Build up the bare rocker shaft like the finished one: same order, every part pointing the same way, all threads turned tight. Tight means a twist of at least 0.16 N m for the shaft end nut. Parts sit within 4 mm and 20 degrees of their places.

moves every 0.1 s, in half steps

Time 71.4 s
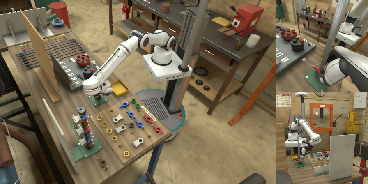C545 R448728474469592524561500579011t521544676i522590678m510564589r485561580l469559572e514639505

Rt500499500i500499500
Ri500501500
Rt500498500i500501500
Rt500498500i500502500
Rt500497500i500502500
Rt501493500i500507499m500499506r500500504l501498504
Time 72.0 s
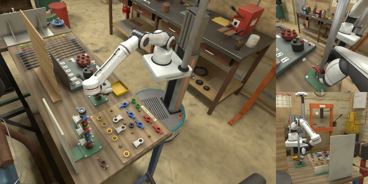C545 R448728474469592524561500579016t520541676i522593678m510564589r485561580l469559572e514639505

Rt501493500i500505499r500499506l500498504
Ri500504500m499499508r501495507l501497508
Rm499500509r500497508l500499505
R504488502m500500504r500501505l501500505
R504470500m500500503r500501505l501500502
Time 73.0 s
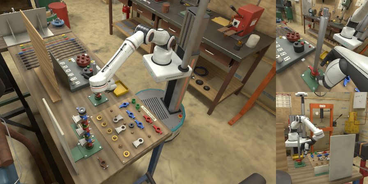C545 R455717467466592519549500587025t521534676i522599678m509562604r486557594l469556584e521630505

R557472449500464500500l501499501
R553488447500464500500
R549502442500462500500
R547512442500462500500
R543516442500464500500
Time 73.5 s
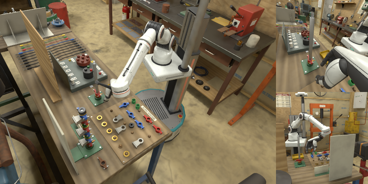C545 R469715451461592506515500599025t521534676i522599678m509562605r486557594l470555585e534624502

R539518444500464500500
R537518446498462500500
R537518448498460500500
R537518450498462500500
R535520450498462500500
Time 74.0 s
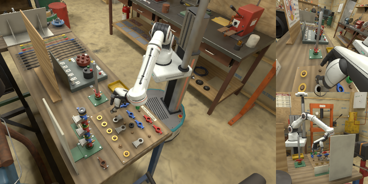C545 R479721435461592493480499598025t521534676i522599678m509562605r486557594l470555585e543623499

R532522452498462500500
R530522459498468498500
R524518469498474498500
R513512483500484500500
R506504494498492500500
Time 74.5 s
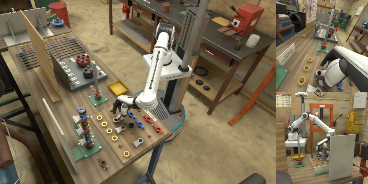C545 R485727424465592483455499590025t521534676i522599678m509562605r486557594l470555585e548623497

R502498500498498500500
R500496504
hold
R496502506
R489510511
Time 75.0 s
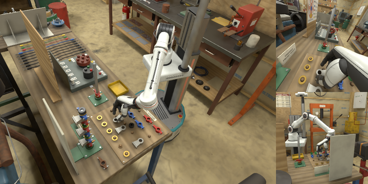C545 R485727424465592482455500589025t521534676i522599678m509562605r486557594l470555585e548623498

R489526513
R494542508
R500542504
R500532502
R500516502
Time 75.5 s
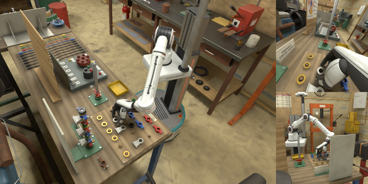C545 R483737426465592482455500589025t521534676i522599678m509562605r486557594l470555585e547626496

hold
hold
hold
hold
Rt500502500i500497500
Rt500504500i500494500
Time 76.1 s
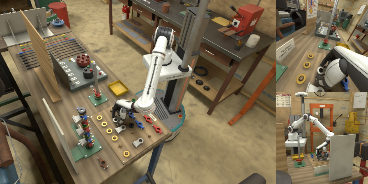C545 R483737426465592482455500589023t521535676i522598678m509562605r486557594l470555585e547627495

Rt500504500
Rt500504500i500494499
Rt500503500i500494500
Rt500503500
Rt500501500i500499500
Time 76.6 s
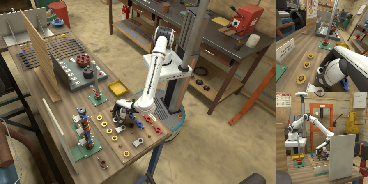C545 R483737426465592482455500589016t522539677i522591679m509562606r486557594l470555585e547627495

Rt501508498i501493497m500500497r500501497l500500498
Rt501515496i502487495m500499495r500500496l501500496
Rt501517495i502485495r500500496l501501496
Rt501517496i502485496m500500495r500500496l501501496
R502494502m500500495r500500496l501501496
R502490502i502484496r500500496
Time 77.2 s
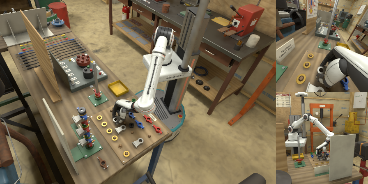C545 R483737426465592482455500589013t521542676i522591678m509562598r486557588l470556579e547627495

R502486502t502515496m500500496r500501496l500501497
R500484502m500500496r500501496l500501497
R500478502
R500470504500496500500m500500496r499501496l500501497
R498454510500490500500
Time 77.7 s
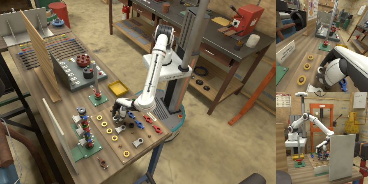C545 R483733425465592482454500589013t521541676i522591678m509561593r486558583l470558575e547624497

R495438518500482500500m500501497r499502498l500501498
R491420524500474500500
R489410529500468500500m500502498r500502499l500501499
R484404531500466500500
R484402533502464500500
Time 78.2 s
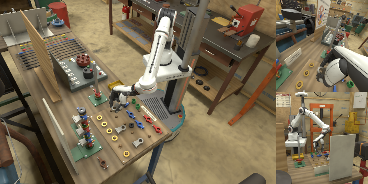C545 R481712431471592473433501574014t521541676i522591678m509564589r486560580l469559572e550605514

R482404533502464500500
R478404535500466500500
R476406537500466500500
R476406539500466502500
R474406541500466502500
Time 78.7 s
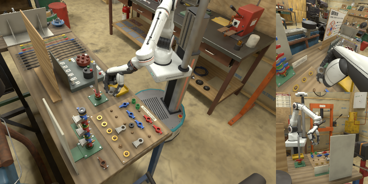C545 R475687440482592466412500547014t521541676i522591678m509564589r486560580l469560572e554591539

R470406543500466500500
R464410546500466500500
R462414550500466502500
R457420554500466502500
R453426558500466500500
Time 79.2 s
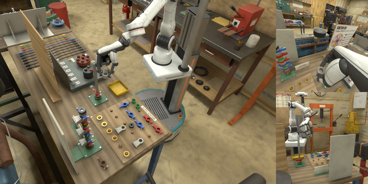C545 R467666450492592462402500519014t521541676i522591678m509564589r486560580l469560572e560586560

R449442560500468500500
R449456562500468500500
R451474562500470500500
R451488562500472502500
R453500560500474502500
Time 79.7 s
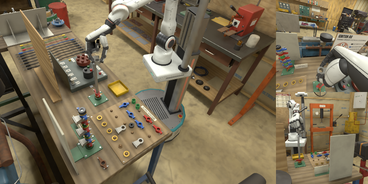C545 R454654466505592462401501489014t521541676i522591678m509564589r486560580l469560572e562585565

R463506550500478502500
R474508537500484500500
R489504519500492500500
hold
R504498502
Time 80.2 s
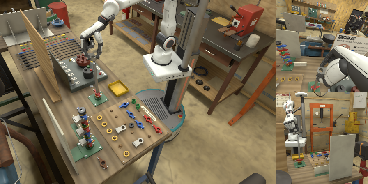C545 R447655475511592462403500474014t521541676i522591678m509564589r486560580l469560572e560585565

hold
hold
hold
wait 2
R504514500
R504530498
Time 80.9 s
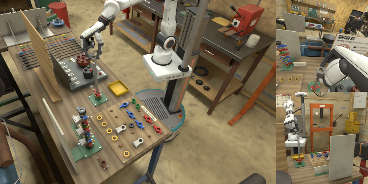C545 R447657475510592462403500474014t521541676i522591678m509564589r486560580l469560572e560585565

R504536498
R502530500500498500500
R502526502500492500500
R500528504500484500500
R498534502500476500500
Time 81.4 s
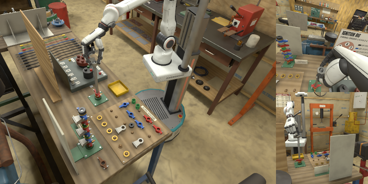C545 R448666474513592463405500468014t521542676i522591678m509564589r486560580l469560572e557585564

R498540502500468500500
R498544502498464500500t503515496i502484495r499501499
R498544502498462500500
R498544500498462500500
R498544500498462500500
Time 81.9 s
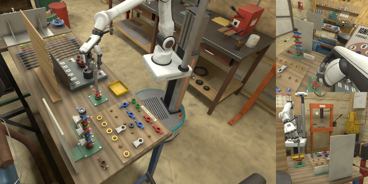C545 R448676474523592469419500442014t522541676i522591678m509564589r485561579l469560572e545588559

R498544502498462500500
R500544500500462500500
R500546500500462500500
R500546500500462498500
R500544500498462498500
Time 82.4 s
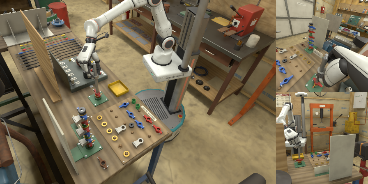C545 R448689474532592479445500417014t522541676i522590678m509564589r485561579l469560572e528594554

R500544500498464500500
R500544500500464500500
R500544500500462500500
R500546500500462498500
R500546500500462498500
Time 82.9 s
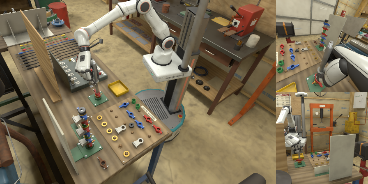C545 R447703474538592493481500402014t522541676i522591678m509564589r485561579l469560572e513605548

R500546500500462500500
R502544500500464500500
R502544500500464500500
R500544500500462500500
R500542500500464498500
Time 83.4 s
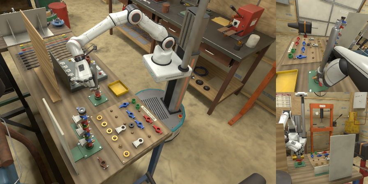C545 R447716474538592506517500401014t522542676i522591678m509564589r485561579l469560572e501620541

R502538500500468498500
R502532500500478500500
R500524500500488500500
R500510502
hold
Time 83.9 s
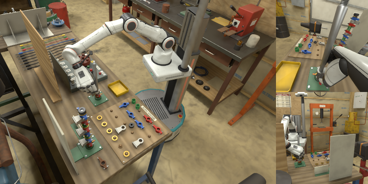C545 R447723474537592513534499406014t523541676i522591678m509564589r485561579l469560572e495630536

Rt500515496
hold
Rt500511498i502488497
Rt500504499i500496499
Rt501499500i500501500
Rt501499500i500501500
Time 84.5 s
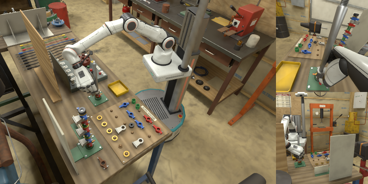C545 R447723474537592513534500406016t522541676i522592678m509564589r485561579l469560572e495630536

R502500502t500498500i500501500
R502500502t500498500i500502500
Rt500496500i500503500
Ri500503500
Rm500499504r500499502l500499502
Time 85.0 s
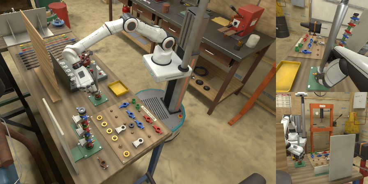C545 R447724474537592513534500406022t523536676i522596678m509564589r485561579l469560572e495630536

Rt499499500i500502500m500498509r501495505l501496504
R502494502t499499500m499498512r501497509l500498506
R500476502m499499510r501499505l501497505
R494456500m500500507r500500503l501499507
R480444491500506502500r499500506l501499506
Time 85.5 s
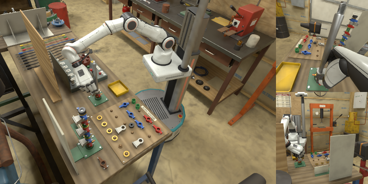C545 R447719474537592513534499406023t522535676i522598678m509561602r487557587l469555579e496629537

R471444481502514500500m500501503l501500505
R470444460500524500500
R477444441500532500500r500500502
R498448422500536500500
R520456411498536502500
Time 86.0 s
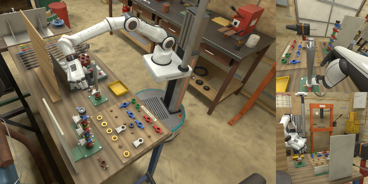C545 R440705463539592506514501401023t522535676i522598678m509562605r486557593l470555584e498627535

R543466408498532502500
R556472413498528502500
R566482415498526502500
R574488422498524504500
R584496426498522502500
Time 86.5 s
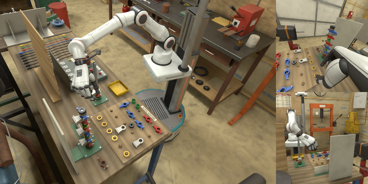C545 R455698436539592495486501401023t522535676i522598678m509562605r486557593l470555585e512614531

R589500434498520502500
R593508442498518502500
R599512449498518502500
R602522459498518502500
R604528469498518502500
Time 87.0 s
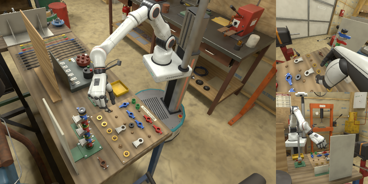C545 R477701421538592489471501404023t522535676i522598678m509562605r486557593l470555585e528604530

R603538481500518500500
R603544491500518500500
R598550503498516500500
R593554513498516500500
R581556518500514500500
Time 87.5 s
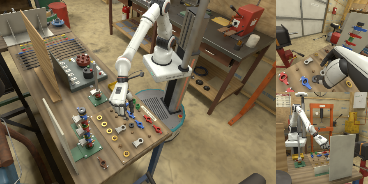C545 R506714418535592482454500411023t522535676i522598678m509562605r486557593l470555585e541597531

R573554522500512500500
R561548521500510500500
R549540520500510500500
R531526514
R514510507500502500500
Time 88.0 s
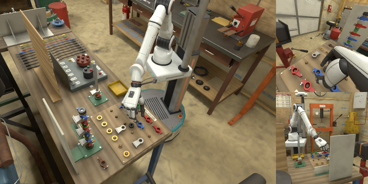C545 R520726422533592479446500416023t522535676i522598678m509562605r486557593l470555585e546596531

hold
hold
R500508490
R503520482
R503536486
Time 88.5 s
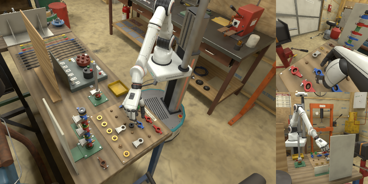C545 R521729420533592479446500416023t522535676i522598678m509562605r486557593l470555585e545597528

R500542494
R500536502
R500524502
hold
R502500502
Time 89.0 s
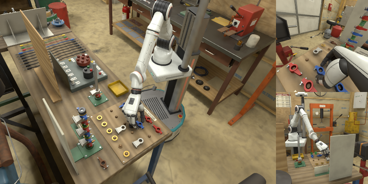C545 R521737419533592479446500416023t522535676i522598678m509562605r486557593l470555585e543601523

hold
hold
Rt499502500i499498500
R500498502t499504500i499495500
Rt500504500
Rt500504500i500495500
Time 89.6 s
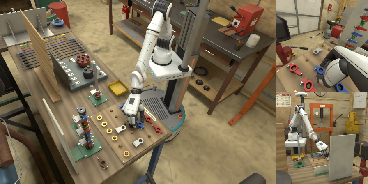C545 R521737419533592479446500416020t521538676i521596678m509562605r486557593l470555585e543601523

Rt500503500i500494500
Rt500503500
Rt500503500i501494500
Rt500504500i500499499
Rt500501500i500496499
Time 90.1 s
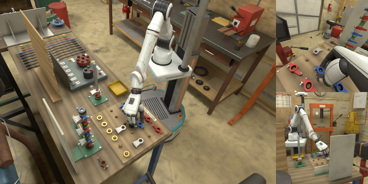C545 R521737419533592479446500416013t521542677i522590678m509562605r486557593l470555585e543601523

Rt501506499i501492498m500500498r500501498l500500498
Rt501510497i502487497m500499495r500500496l501500496
Rt501511497i502487497r500500496l501501496
Rt501513497i502487497m500500495r500500496l501501496
R500494502m500500495r500500496l501501496
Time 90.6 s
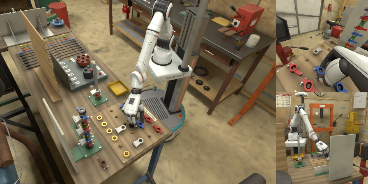C545 R521737419533592479446500416011t522542677i522587678m509562599r486557588l470556580e543601523

R500492502r500501496
R500488502m500500496r500501496l500501497
R502482502m500500496r500501496l500501497
R502474502
R500466502m500500496r500501496l500501497
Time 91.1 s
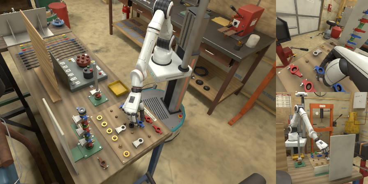C545 R521733419533592479446500416011t522542677i522588679m509562593r486558583l470558575e544599525

R494444506500502500500
R487422511500504500500m500501497r499502498l500501498
R481410517500504500500
R477408521500506500500m500502498r499502499l500501499
R471406525500508500500
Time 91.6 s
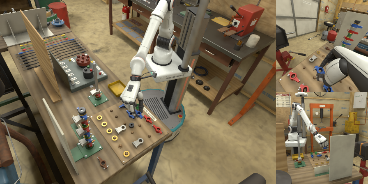C545 R517712422531592477442499419012t522542677i522588679m509564589r486560580l469559572e549592538

R467404528500510500500
R460402532502510500500
R456402536502512498500
R454406540500514498500
R450408544500514500500
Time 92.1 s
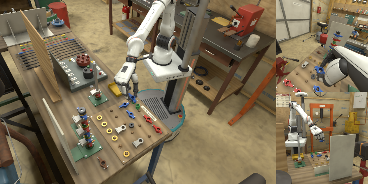C545 R505687431529592473432500426012t522542677i522588679m509564589r485560580l469560572e556587554

R446412545502516500500
R442414547502516500500
R439422551502518500500
R435424555502518500500
R431432557502520500500
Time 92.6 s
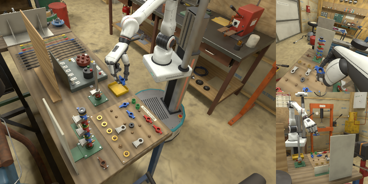C545 R491668443525592469422500437012t522542677i522588679m509564589r485560580l469560572e562585564

R425440558502520500500
R423450562502520500500
R419456564500522502500
R417468566500522502500
R415478568502522500500
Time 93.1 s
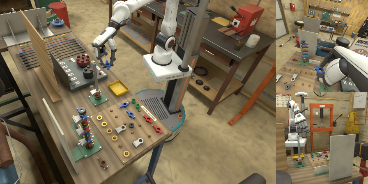C545 R467655461518592464410500456012t522542677i522588679m509564589r485560580l469560572e564585567

R415490568502522500500
R415500566502522500500
R427506557502522502500
R446508543502518502500
R471506527500512502500
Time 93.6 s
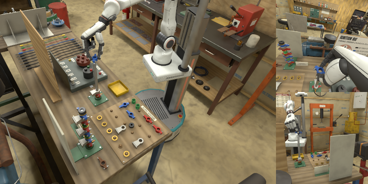C545 R448655474511592462404500473012t521542677i522588679m509564589r485560580l469560572e560585565

hold
Rt502513497r500501499
R502498502
R500498502502500500500
R500508502
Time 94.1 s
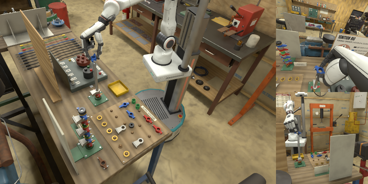C545 R447656475510592462403500474012t522542677i522588679m509564589r486561579l469560572e560585565

R500524502
R502534504
R500530504
R500532504500496500500
R500536502500492500500
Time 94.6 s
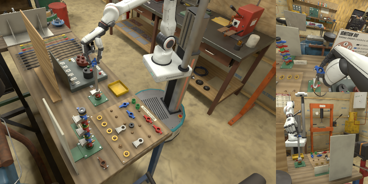C545 R447665475511592463404500472012t522542677i522588679m509564589r486561579l469560572e558585564

R500554502500482500500
R498570502498472500500
R496584502498468500500
R496590502498466500500
R498594500500464500500
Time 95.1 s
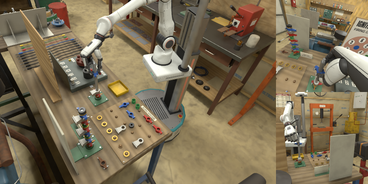C545 R447683475520592467414501450012t522542677i522588679m509564589r486561579l469560572e547587559

R498592500500464500500
R498594500498464500500
R498592500498464500500
R498586500498466500500
R498574500498470500500
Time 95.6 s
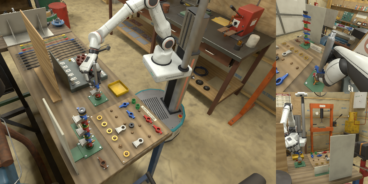C545 R447711475531592476437501422012t523542677i522588679m509564589r486561579l469560572e526596552

R500556500498478500500
R502538502498488500500
R502518502
hold
hold
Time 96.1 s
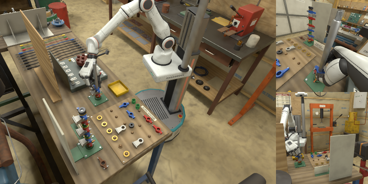C545 R447718475533592478444500417012t523542677i522588679m509564589r486561579l469560572e519601550

R502500502t500512497i501489497
Rt500502500i500502501m500499501
Rt499485503i498525504m500500503r500499502l501499501
Rt499463503i498545502m500498510r500495505l502497503
Rt499445498i499555496r500495509l501497508
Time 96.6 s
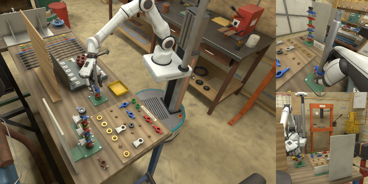C545 R447718475532592478444500417052t522518680i520621682m509563595r486558582l470557574e519601550

Ri501535495r500498508
Ri502518495m499500508r500500506l500499505
Rt500492498i501508498r500500503l500500502
Ri500504499r500500503l500500502
Rt500501500i500496501r500501504l501499504
